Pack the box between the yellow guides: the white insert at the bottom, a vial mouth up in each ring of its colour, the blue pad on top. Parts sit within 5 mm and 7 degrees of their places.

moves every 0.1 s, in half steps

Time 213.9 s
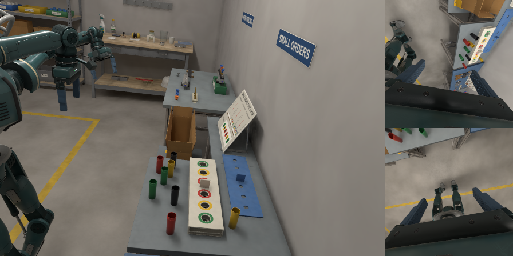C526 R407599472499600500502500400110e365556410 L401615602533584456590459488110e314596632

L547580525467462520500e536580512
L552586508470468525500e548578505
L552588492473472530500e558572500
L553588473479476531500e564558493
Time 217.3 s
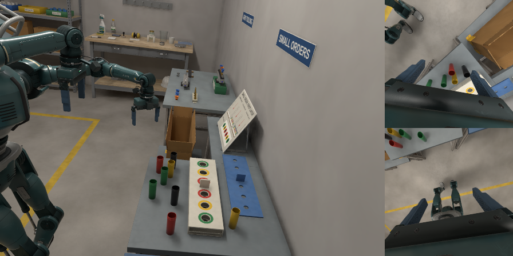C526 R411598471500600500495500400110e366556413 L460657566500600500585500553110e391603601

B527526461
B531529456
B534531452
B537532449
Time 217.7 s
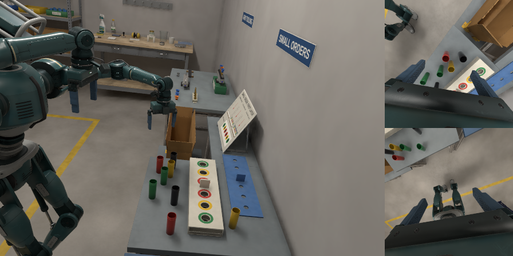C526 R421598470500600500482500402110e367556418 L482657557500600500591501541110e417603601

B538534446
B539535445
B539535444
B539535445
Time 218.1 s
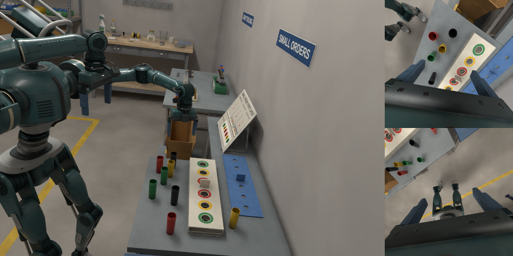C526 R431598466500600500465500406110e370556424 L506657542499600500597501526110e450603596

B538534446
B536533449
B534530453
L498500499501500498500 B531528457
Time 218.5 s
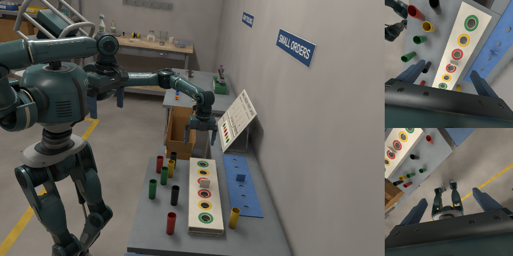C526 R441598461500600500452500412110e374556429 L526657525500600500599501511110e479603587

B527525461
B522521467
B518517474
B513513481
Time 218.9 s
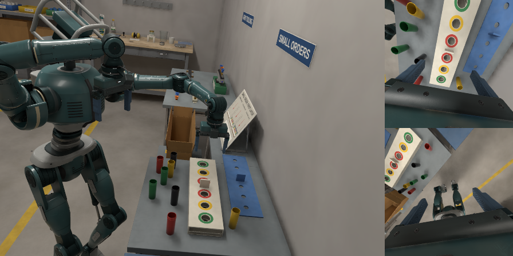C526 R446599458500600500444500417110e376556432 L537658513500600500600500501110e497603579

L500498500 B508508488
B504503494
hold
hold
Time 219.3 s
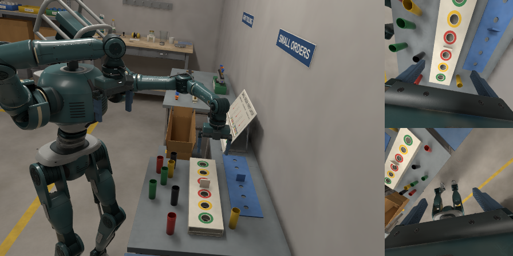C526 R447599457500600500442500418110e377556432 L538657511500600500600500500110e501603576

hold
hold
hold
hold
L500520500500500500493
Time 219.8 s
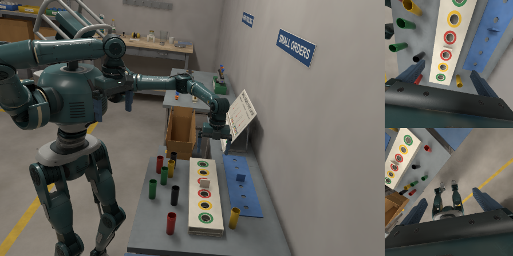C526 R447598457500600500442500418110e377556432 L538657511500600500600500500110e501603576

L500542500500500500480
L500566500
L499578498500500500478
L499586498
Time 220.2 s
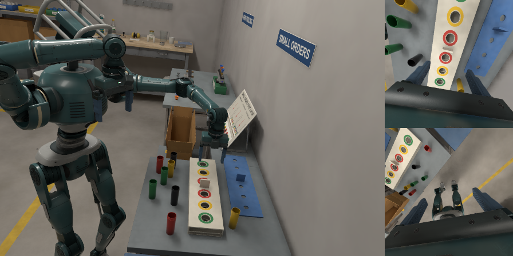C526 R447598457500600500442500418110e377556432 L538668511500600500600500500086e502608576

L499582498500500500490
L499566498
L501546498
L500522500
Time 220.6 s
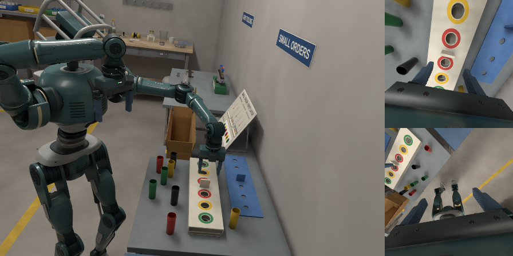C526 R447598457500600500442500418110e377556432 L538685510500600500600500500071e502615574

L500506500
hold
hold
L494508515
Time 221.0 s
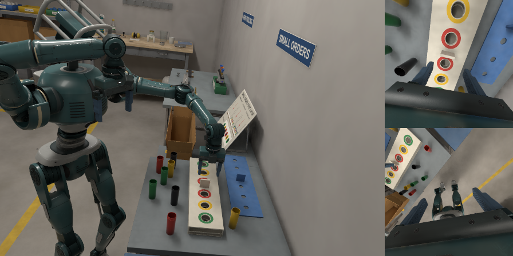C526 R447598457500600500442500418110e377556432 L538685510500600500600500500071e502615574

L489518526500502500500
L492538523
L497554510
L499562502
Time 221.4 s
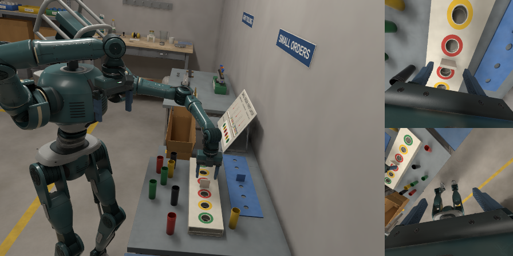C526 R447598457500600500442500418110e377556432 L536695514500600500600500499071e502618578

L501560498500500500487
L500550500
L500538500
L500520500
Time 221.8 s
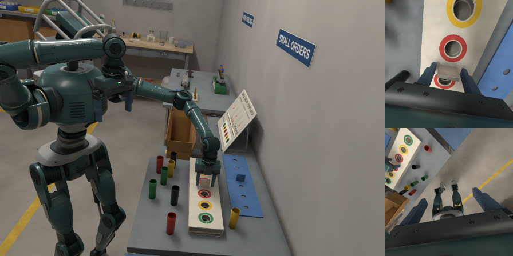C526 R447598457500600500442500418110e377556432 L536704514500600500600500499058e501624576

L500506500
hold
L500500500500500500460
L500500500500500500460
L500500500500500500460
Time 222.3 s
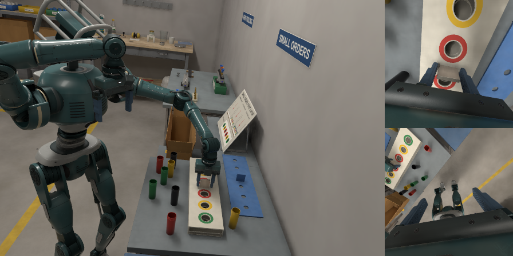C526 R447598457500600500442500418110e377556432 L536705514500600500600500499052e501624576

L500500500500500500460
L500500500500500500490
L500500500500500500490
L500500500500500500490
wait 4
L500476500
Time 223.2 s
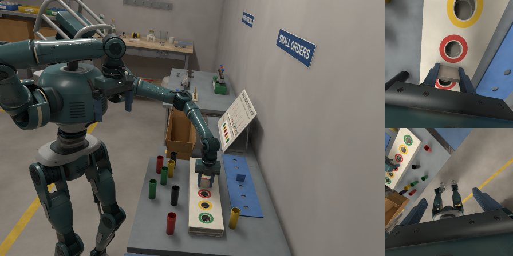C526 R447599457500600500442500418110e377556432 L536704515500600500600500499043e501624576

L500452500
L500424500
L496406505e504450524
L490400520
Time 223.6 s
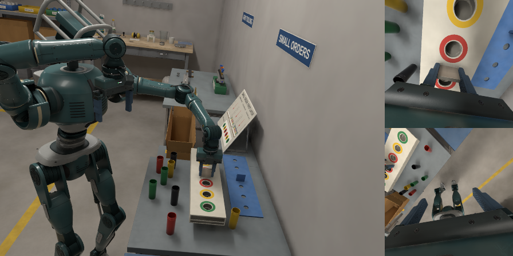C526 R447598457500600500443500418110e377556432 L536687515500600500600500499043e502617579

L481408540500500500500
L469432568
L460458593
L454482606
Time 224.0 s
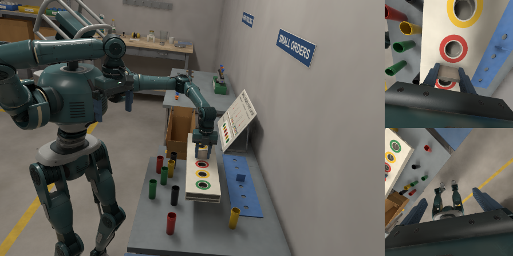C526 R447599457500600501442500418110e377556432 L529674531501600500600499499043e499610597

L451496609
L449502608
L449502610
L451502611502498501500
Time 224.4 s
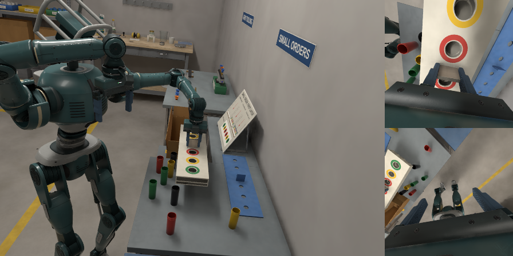C526 R447599457500600501442500418110e377556432 L518674555501600500600499499043e489610620

L451502611
L451502611
L451502611
L452502607e395510572
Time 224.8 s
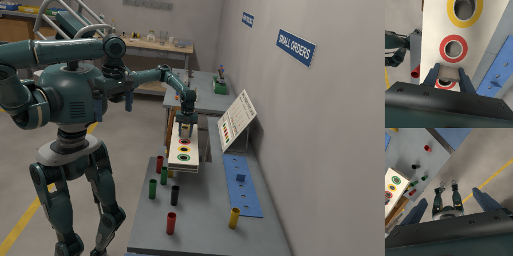C526 R447599457500600501442500418110e377556432 L507674578501600500600499499043e470612640

L454502597e398514561
L465502575
L478500550
L489500524
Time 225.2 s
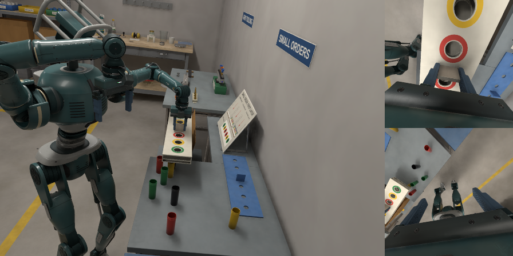C526 R447598457500600500442500418110e377556432 L500674593500600500600500500043e453614650

hold
hold
hold
hold
B498502500
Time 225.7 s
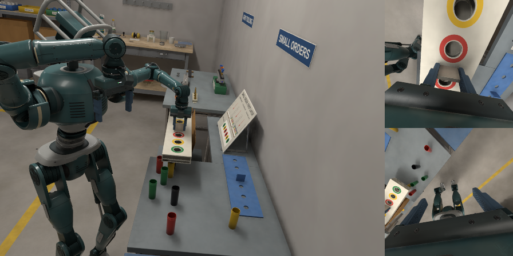C526 R447598457500600500442500418110e377556432 L500674593500600500600500500043e452614650

B496506500
B493511500
B491516500
L501500502 B488521500
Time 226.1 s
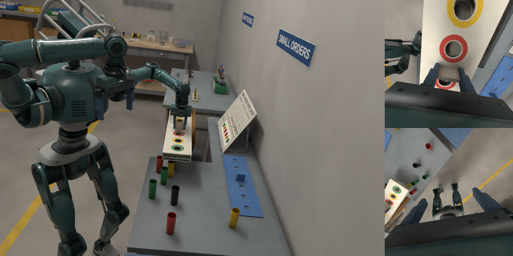C526 R447599462500600501442500418110e377556437 L500674598500600500600500500043e452614655

B485525500
B483528500
B482530500
B480533500
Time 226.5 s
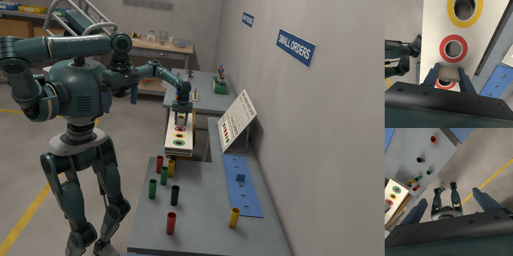C526 R448598475500600500442500418110e378556451 L501674612500600500600500500043e453614669

B479535500
B478536500
B478537500
B478538500
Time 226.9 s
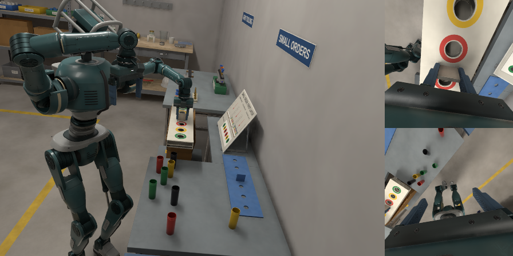C526 R449598494500600500442500418110e380556469 L503674630500600500600500500043e455614687

B478537500
B478536501
B479534501
B481532500
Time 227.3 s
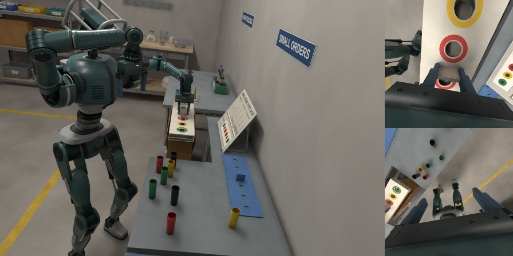C526 R451598512500600500443500418110e381556488 L504674648500600500600500500043e456614705

B482530499
B484527500
B486523500
B489518500
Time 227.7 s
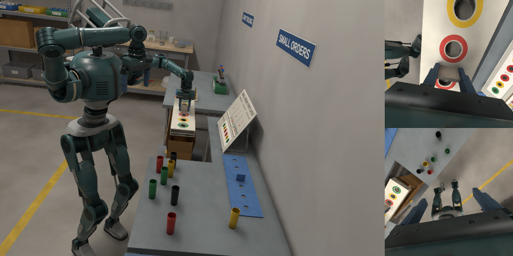C526 R452598526500600500443500418110e382556501 L505674662500600500600500500043e457614719

B492514500
B494510500
B497506500
hold
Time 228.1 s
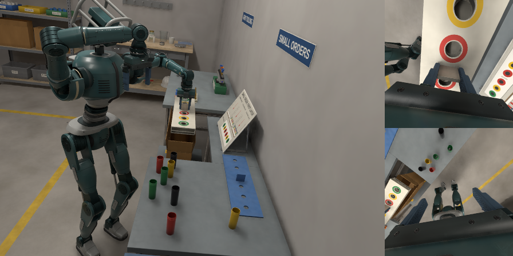C526 R452598532500600500443500418110e382556507 L505674668500600500600500500043e457614725

hold
hold
hold
hold
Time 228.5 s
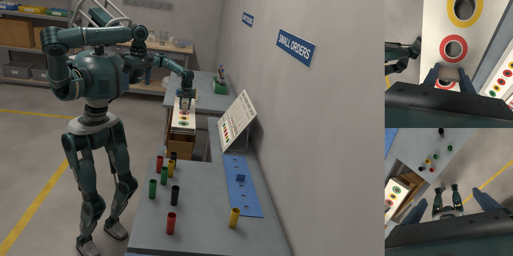C526 R452599531500600500443500418110e382556507 L506674667500600500600500500043e457614724

L495518495
L490540491500502500500
L494562492
L499576498
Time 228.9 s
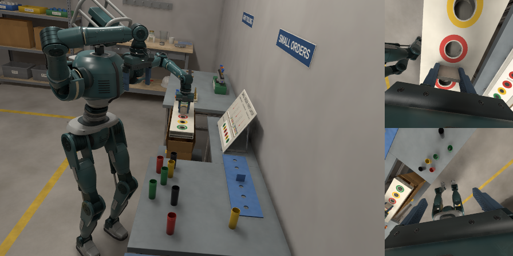C526 R452598531500600500443500418110e382556507 L504682666500600500600500499043e459613724

L500582500
L502580501
L500568500
L500554500
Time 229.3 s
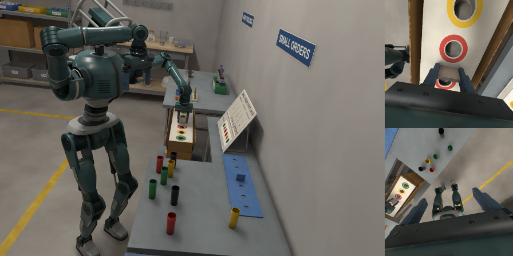C526 R452598531500600500443500418110e382556507 L504698666500600500600500499043e465612721

L500548500
L501552498
L502564499
L502580501
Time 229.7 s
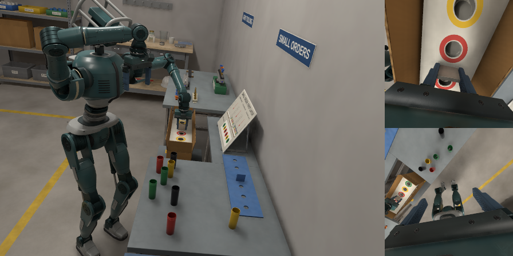C526 R452598531500600500443500418110e382556507 L504710666500600500600500499043e471613717

L502590501
L502596499
L502598499
L500598500
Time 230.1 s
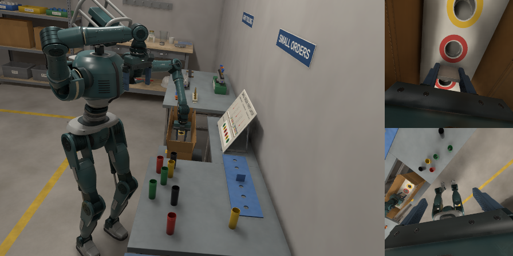C526 R452598531500600500443500418110e382556507 L504733666500600500600500499043e483619707

L500596500
L500596500
L501598498
L502598499
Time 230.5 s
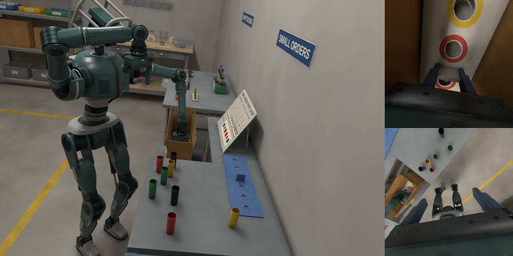C526 R452598531500600500443500418110e382556507 L504754666500600500600500499043e491631694

L502596501e501578451
L500590500
L500570500500498500500
L502548499
